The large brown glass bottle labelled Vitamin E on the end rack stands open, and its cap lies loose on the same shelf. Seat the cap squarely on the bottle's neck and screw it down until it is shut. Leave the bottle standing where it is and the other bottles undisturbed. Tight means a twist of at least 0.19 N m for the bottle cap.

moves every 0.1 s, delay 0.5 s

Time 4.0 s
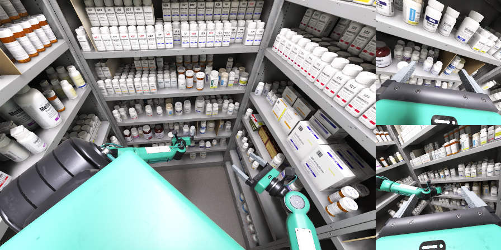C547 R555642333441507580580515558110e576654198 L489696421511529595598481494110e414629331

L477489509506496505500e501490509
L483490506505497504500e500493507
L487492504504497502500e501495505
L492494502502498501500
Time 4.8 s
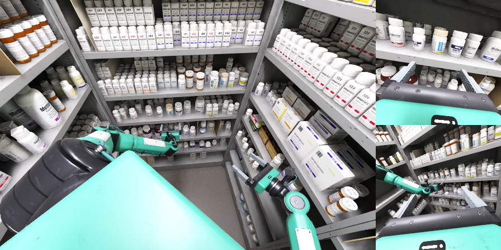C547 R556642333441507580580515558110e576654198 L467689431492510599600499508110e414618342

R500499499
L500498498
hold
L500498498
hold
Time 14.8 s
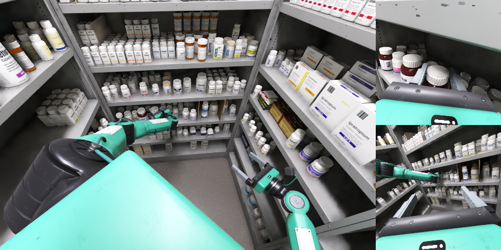C546 R555642334441507580580515558110e576654199 L437673457443507582582500557053e422616349

R500499500 L503508498497523500500
L503508497498523500500
L503508497498523500500
L503508497497523500500
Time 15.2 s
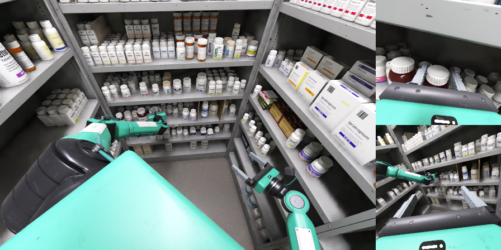C546 R556642334440507580580515558110e576654200 L438673457474506596597500526053e408610347

L503508496497521500500
L502508496497513501500
L501508496497505501500
hold
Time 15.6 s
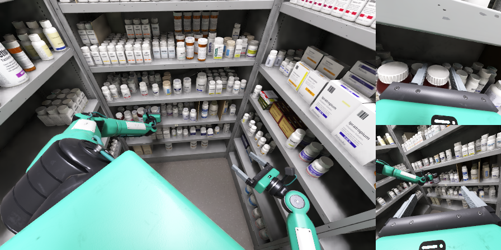C547 R556642334441507580580515558110e576654199 L440673457509506599600500491053e401604346

hold
L501503497
L501500496498500501513
L501499496
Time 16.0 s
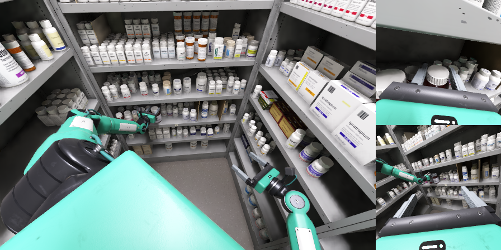C547 R556642334441507580580515558110e576654199 L440673457533506594594500467053e400601346

hold
L500496499
L500497499500498500500
L499498500500489500500e503502501
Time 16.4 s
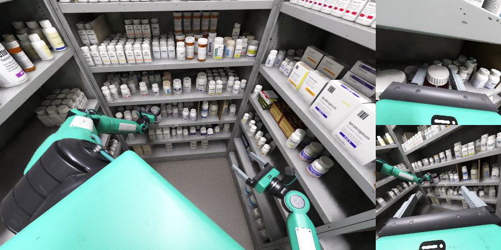C547 R556642334441507580580515558110e576654199 L440673457533507594594500467053e399601346

R500500499 L498499500500479500500
L498499500500474500500
L497499499500473500500
L497499499500473500500
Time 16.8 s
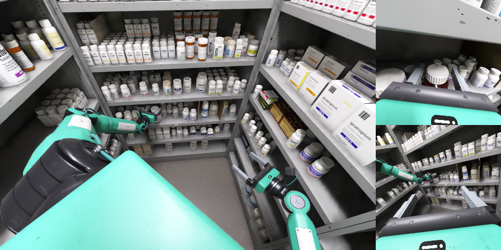C547 R556642333441507580580515558110e576654198 L441673456533508594594500467066e399600345

L497498499500473500500
L497498499500473500500
L497499498500474500500
L498499497500473500500
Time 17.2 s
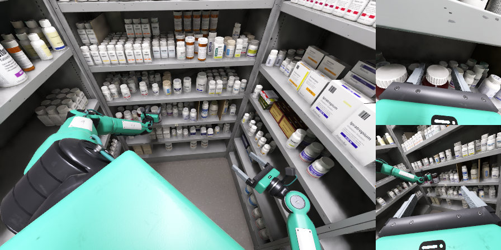C547 R556642333441507580580515558110e576654198 L440672456502508600600500498066e402604345

L498498498501473501500
L498498497501473501500
L498497496500475500500
L500497497500485500500
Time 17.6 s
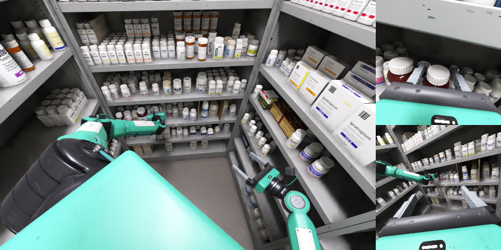C547 R556642333441508580580515558110e576654198 L438673456462509592593500538066e415613347

hold
L499498499501499500500
hold
L501498499
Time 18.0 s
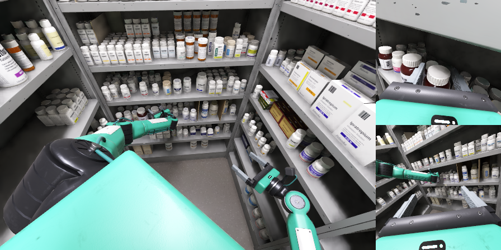C547 R556642333441508580580515558110e576654198 L437673455429509570570500571066e436619350

hold
hold
L500498499500500500474
L501499500
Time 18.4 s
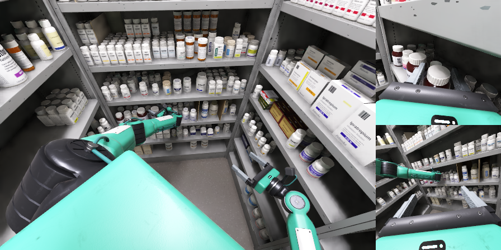C547 R556642333441508580580515558110e576654198 L437673455423509563564500577066e441619350

L501503499
L501508499500502500500
L501509500500511500500
L501509501499520499500
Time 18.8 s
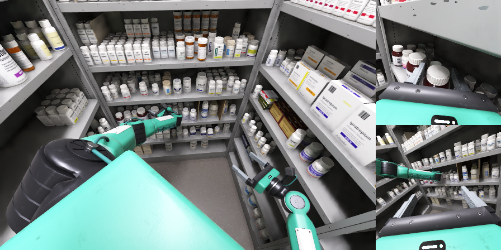C547 R556642333441507580580515558110e576654198 L437673455423509563564500577065e441619350

L501509500499524499500e450491494
L501509500498525499500
L502509500498525499500
L502509499498525499500
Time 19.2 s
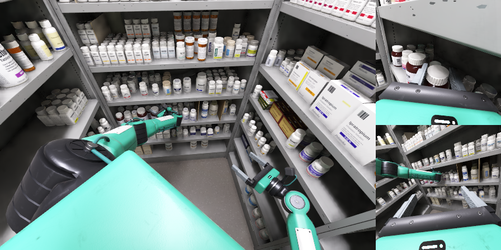C546 R555642334441507580580515558110e575654199 L437673457425508566566500575053e438620351

L503509499497525499500
L503509498497525500500
L503509498498524500500
L503508497498525500500
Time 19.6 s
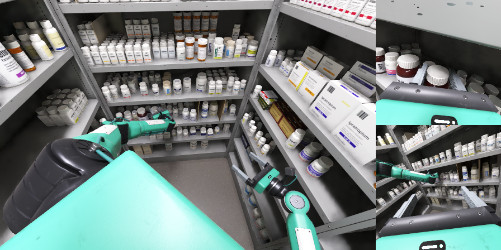C546 R556642334441507580580515558110e576654199 L438673457453506588588499547052e417614348

L503508496497525500500
L502507496497523501500
L501504496497514501500
L501500496497504501514
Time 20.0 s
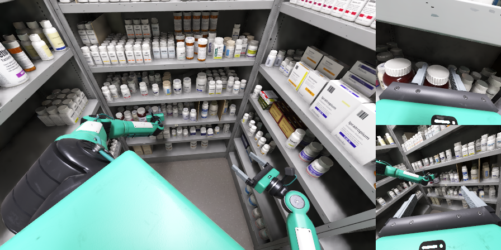C546 R556642334440507580580515558110e576654199 L439673458489506599599499511052e405607346

L501499496498501501500
L501498497
hold
L500497499500498500500
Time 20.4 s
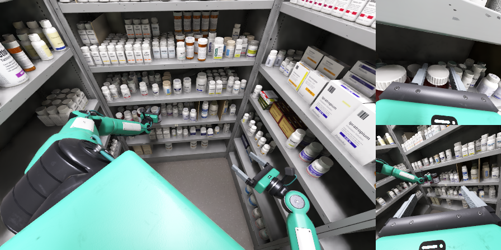C547 R556642334441507580580515558110e576654199 L440673457523506597597500477052e400602346

L498498500500488500500
L498498501500476500500
L498499500500471500500
L498499499500470500500
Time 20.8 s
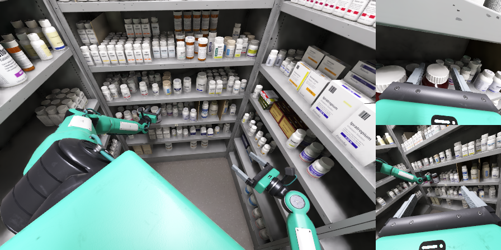C547 R556642333441508580580515558110e576654198 L440673456525509597597500475066e399600345

L497499499500470500500e532521506
L497499498500470500500
L498498498500470501500
L498498498500470501500
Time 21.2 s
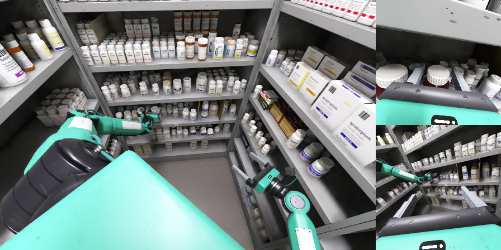C547 R556642333441507580580515558110e576654198 L440673456501509600600500499066e403605345

L498498497501470500500
L499498496501472500474
L500498497500483500500
hold
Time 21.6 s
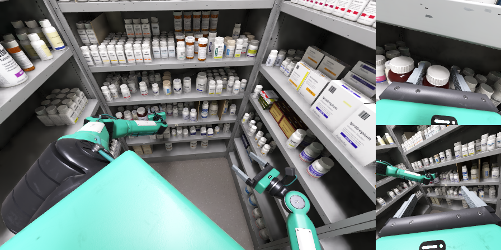C547 R556642333441508580580515558110e576654198 L438673456457509590590500543066e418614347

L499497498
L499498498
L500503499
L500507499501502500500
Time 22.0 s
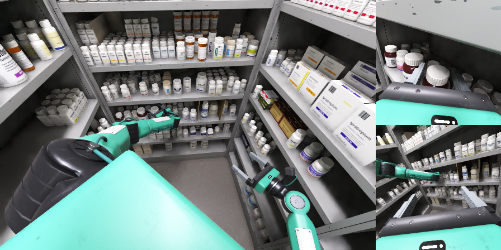C547 R556642333441508580580515558110e576654198 L437673456425509565565500576052e441619350

L501508500500511500500
L502508501499520499500
L501509500499524499500
L502508500498525499500
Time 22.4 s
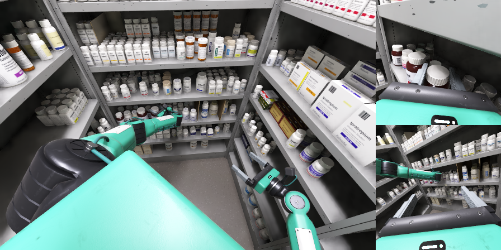C547 R556642333441507580580515558110e576654198 L437673455423509563564500577052e442619350

L502508499498525499500
L502508499498525500500
L502508499498525500500
L502508498498525500500
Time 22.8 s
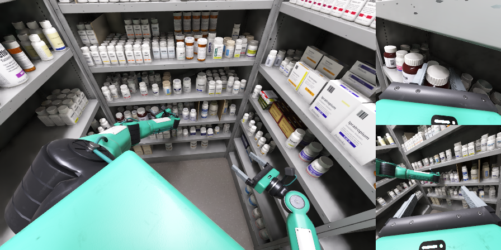C546 R555642334440507580580515558110e576654199 L437673457434507575575499566052e432619350

L503508498498525500500
L503508497498524500500
L503507497498525500500e488486501
L502508496498524501500
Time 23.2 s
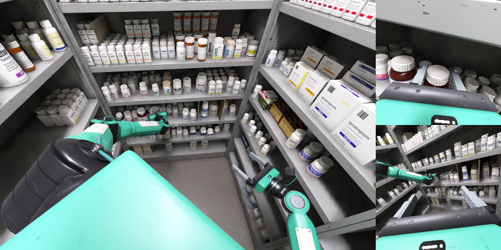C547 R556642334440507580580515558110e576654199 L438673457470507595595499530052e410611347

L501508496497514501500
hold
L501508496498501501500
hold
